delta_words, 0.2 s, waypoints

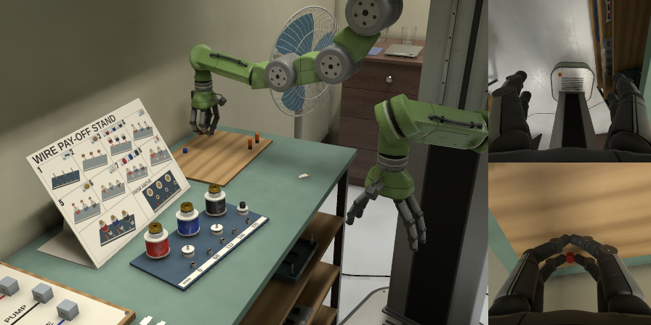R -148 683 1613, -1 100 1, -59 0 -81, 0, tips 18 -6 146, 18 7 146, -18 14 147, -18 -13 147. L 283 623 915, 0 100 0, -74 0 67, 126, tips 18 74 147, 18 -74 147, -18 -74 147, -18 74 147. Base. Camera 748, -1 45 89, 100 3 0

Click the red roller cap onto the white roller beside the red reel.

R right 1 up 6 near 56 tipaway 0t500503498i500495498m500493497r500507498 L right 0 tipaway 0 B500500500
